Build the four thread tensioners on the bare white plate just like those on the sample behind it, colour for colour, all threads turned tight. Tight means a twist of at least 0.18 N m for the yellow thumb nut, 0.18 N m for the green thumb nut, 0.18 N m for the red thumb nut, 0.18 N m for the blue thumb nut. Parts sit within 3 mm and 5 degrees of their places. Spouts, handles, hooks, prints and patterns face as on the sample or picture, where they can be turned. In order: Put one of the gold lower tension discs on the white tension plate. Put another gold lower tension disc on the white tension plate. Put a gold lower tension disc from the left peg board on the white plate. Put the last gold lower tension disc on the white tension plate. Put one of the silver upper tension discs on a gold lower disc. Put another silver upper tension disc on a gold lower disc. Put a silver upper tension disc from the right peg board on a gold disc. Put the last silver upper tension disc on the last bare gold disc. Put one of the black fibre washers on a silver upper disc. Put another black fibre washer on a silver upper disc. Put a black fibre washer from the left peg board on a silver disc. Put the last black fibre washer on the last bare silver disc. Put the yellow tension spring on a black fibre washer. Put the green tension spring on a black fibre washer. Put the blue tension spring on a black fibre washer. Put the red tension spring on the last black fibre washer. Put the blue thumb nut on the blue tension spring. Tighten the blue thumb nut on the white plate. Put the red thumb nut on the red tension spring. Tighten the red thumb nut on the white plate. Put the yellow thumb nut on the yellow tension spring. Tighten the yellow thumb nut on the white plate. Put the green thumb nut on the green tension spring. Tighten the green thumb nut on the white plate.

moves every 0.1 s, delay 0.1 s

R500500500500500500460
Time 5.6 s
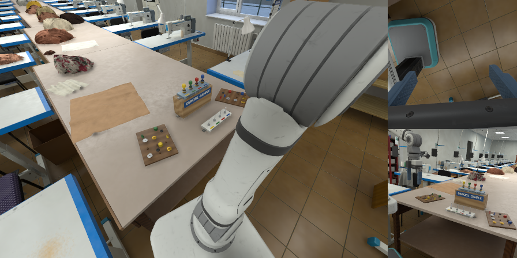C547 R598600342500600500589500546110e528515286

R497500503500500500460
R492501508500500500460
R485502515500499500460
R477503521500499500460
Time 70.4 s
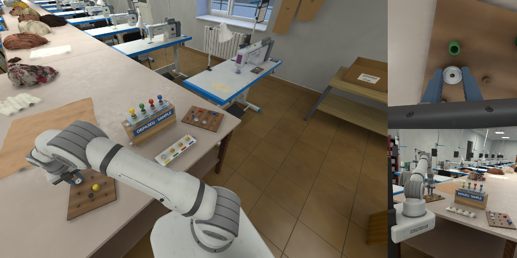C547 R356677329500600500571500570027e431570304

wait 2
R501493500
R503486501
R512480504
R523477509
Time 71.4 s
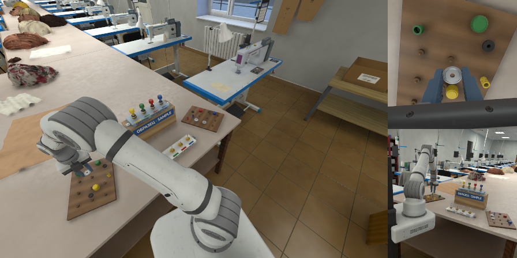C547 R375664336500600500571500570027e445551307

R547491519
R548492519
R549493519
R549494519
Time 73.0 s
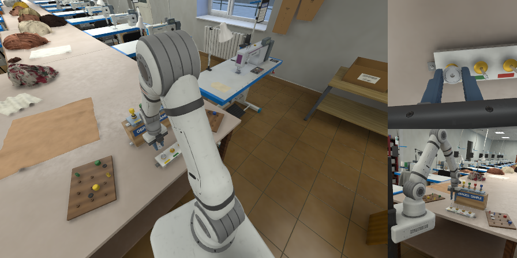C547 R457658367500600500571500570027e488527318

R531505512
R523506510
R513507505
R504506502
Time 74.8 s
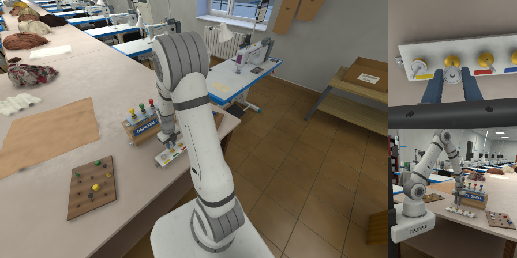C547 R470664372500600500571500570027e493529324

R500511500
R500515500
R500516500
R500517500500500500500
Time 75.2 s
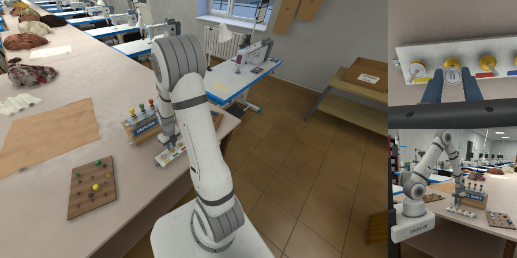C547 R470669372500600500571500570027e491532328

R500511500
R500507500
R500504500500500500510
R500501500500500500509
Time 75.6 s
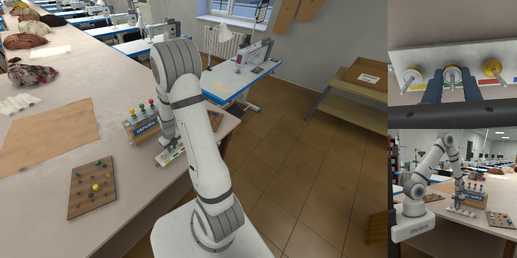C547 R470673372500600500571500570027e490534330

hold
R500500500
hold
hold
hold
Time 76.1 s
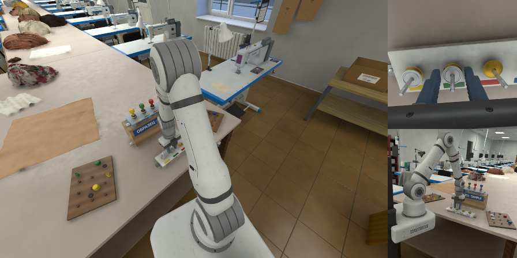C547 R470673372500600500571500570036e490534331

R500493500
R500485500
R502474501
R505467505
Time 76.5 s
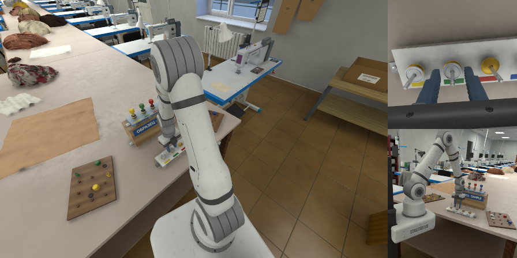C547 R470667372500600500571500570036e492530326

R514467517
R524473530
R531481538
R533488540
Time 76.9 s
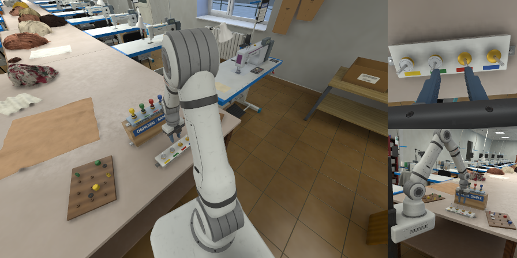C547 R479655383500600500571500570036e500527324

R534493541
R534497542
R534500542
R534502542
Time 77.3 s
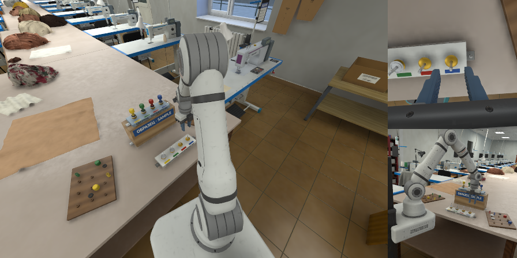C547 R494653401500600500571500570036e506532334

R534505541
R534509541
R533512540
R532516539
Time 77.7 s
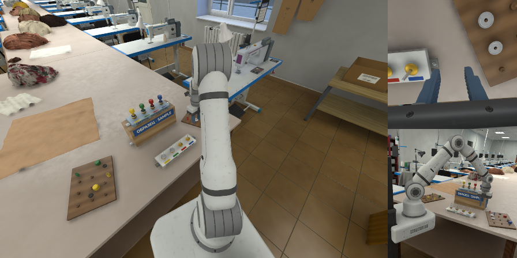C547 R507656417500600500571500570036e511538343

R528521535
R523524529
R516525519
R509524511
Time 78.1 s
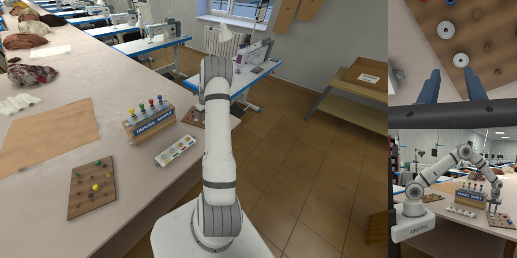C547 R519667431500600500571500570036e518553357

R504518505
R501512502
R500505500
hold
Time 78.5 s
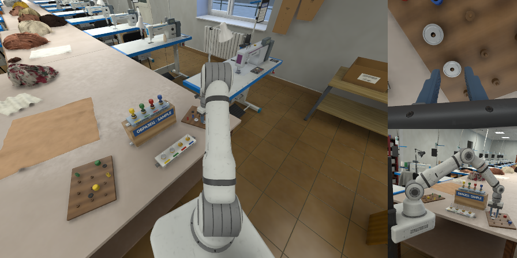C547 R520673433500600500571500570036e518556360

hold
hold
R500505500
R500509500
R500510501
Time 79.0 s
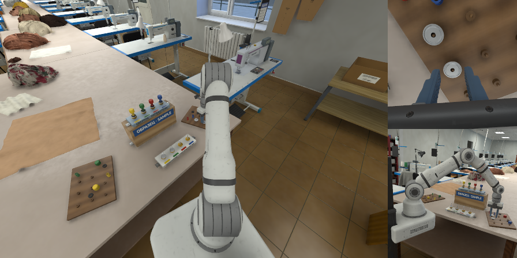C547 R520673433500600500571500570036e518557360

R500507501
R500504500
hold
hold
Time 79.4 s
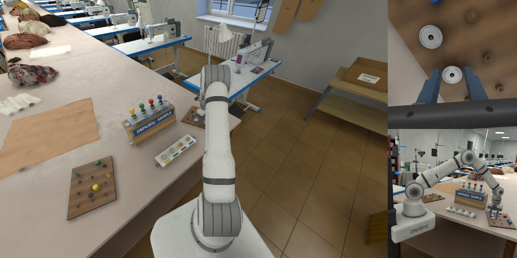C547 R520677433500600500571500570036e518559361

R500500500500500500480
hold
hold
hold
hold
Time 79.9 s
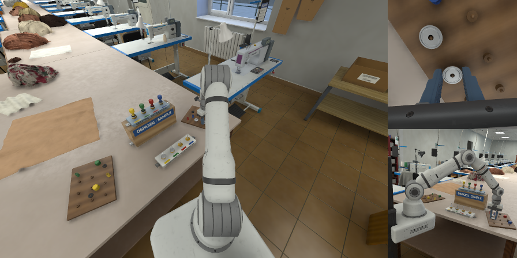C547 R520677433500600500571500570029e518559361

hold
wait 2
R500493499
R499485498
R495476493
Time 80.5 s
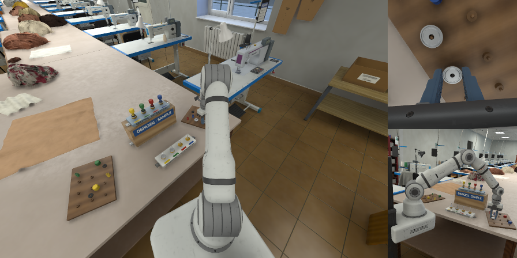C547 R520675432500600500571500570028e518558361

R490472486
R483472476
R477476467
R474482463
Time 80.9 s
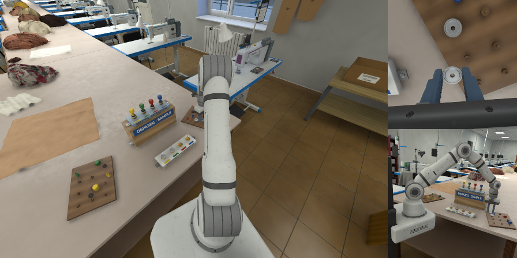C547 R513663423500600501571499570028e515545350

R473487462
R473491461
R473494461
R474497463
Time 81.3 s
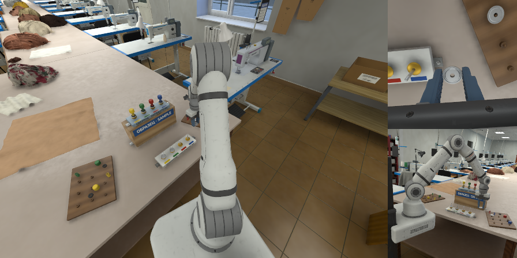C547 R501658406500600501571499570028e509535339

R476501466
R481505473
R486507481
R493508490
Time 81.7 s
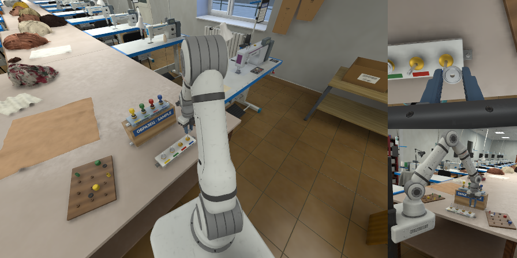C547 R492660395500600500571500570028e505532334

R497507497
R500504500
hold
hold
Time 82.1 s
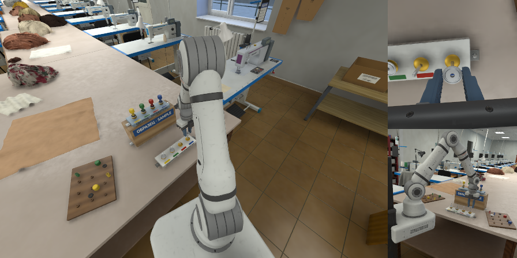C547 R492662394500600500571500570028e504533334

R500500500
hold
R500501500
R500502500
R500504500
R500505500
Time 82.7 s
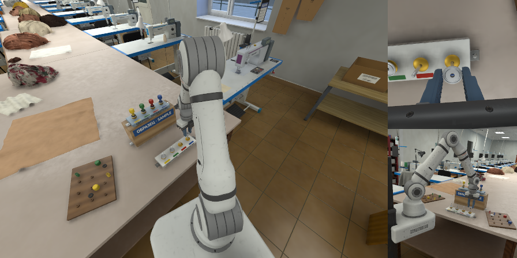C547 R492663394500600500571500570028e504533335

hold
hold
hold
R500505500
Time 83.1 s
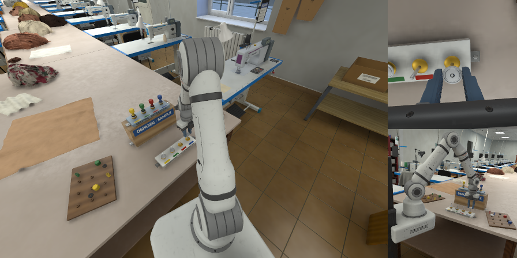C547 R492664394500600500571500570028e504533336

R500511500
R500515500
R500515500
R500513500
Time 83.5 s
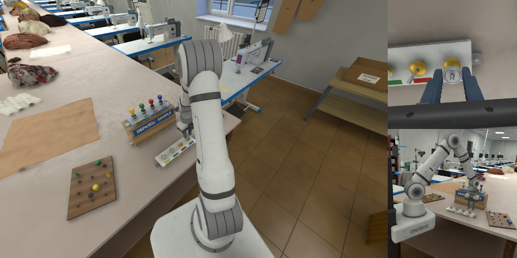C547 R492669394500600500571500570028e503536339

R500511499
R500507500
R500504500500500500510
R500502500500500500507
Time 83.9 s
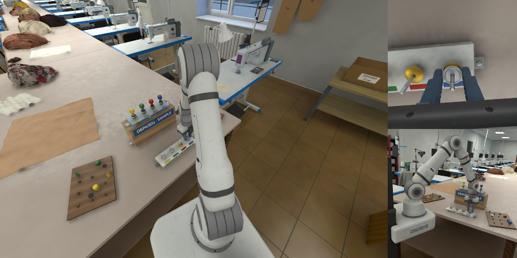C547 R492673394500600500571500570028e503538341

hold
hold
hold
hold
R500493500
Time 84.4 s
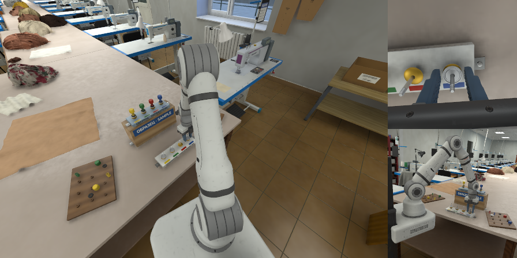C547 R492673394500600500571500570035e503538341

R500485500
R501474502
R503467507
R507470523
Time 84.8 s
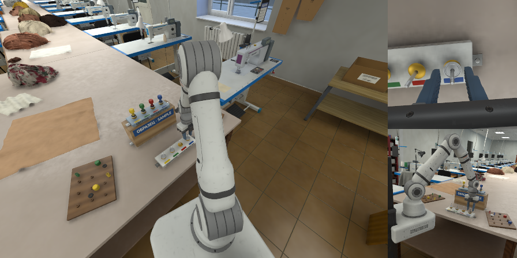C547 R492665394500600500571500570035e505534336

R511477540
R514487550
R515495552
R515502553
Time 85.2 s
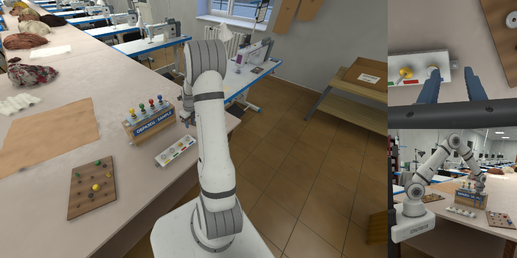C547 R497657412500600500571500570035e508539343

R515507552
R513513547
R511517539
R508521528
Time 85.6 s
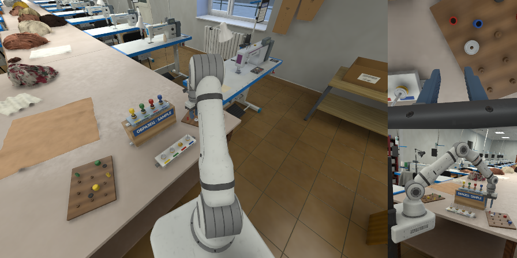C547 R503660431500600499571500570035e510549354

R505522518
R502517508
R501512502
R500506500
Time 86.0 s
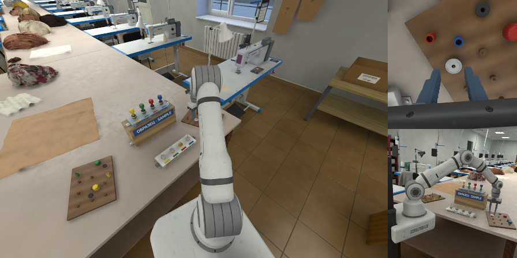C547 R505669440500600500571500570035e511560362

hold
hold
hold
hold
R501500499
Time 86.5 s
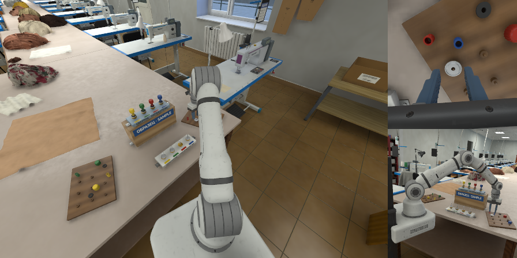C547 R505670440500600500571500570035e511560362

R502502499
R502508499
R502514499
R501515500
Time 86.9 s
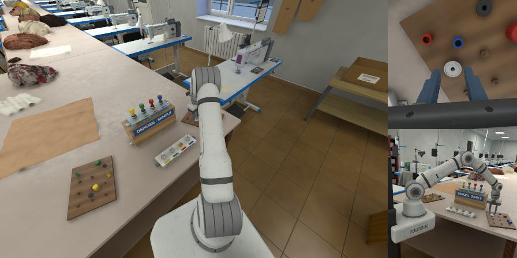C547 R506673439500600500571500570035e511562363

R501512500
R500507500
R500503500
R500501500
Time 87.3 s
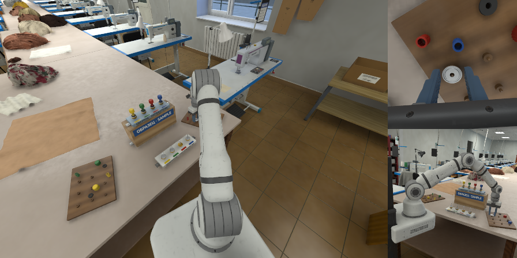C547 R506677439500600500571500570035e511564364

hold
R500500500500500500480
hold
hold
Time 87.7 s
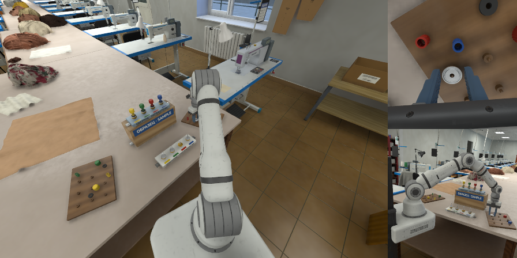C547 R506677439500600500571500570028e511564364

hold
hold
hold
R500493499
R500485498
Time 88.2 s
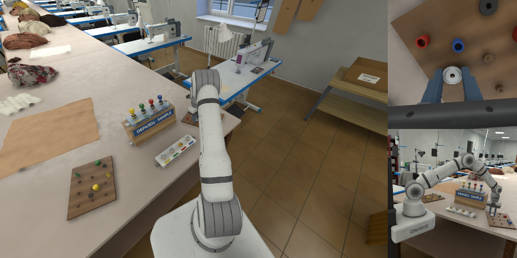C547 R506677439500600500571500570027e511564364

R496477491
R492473481
R487473470
R483477461
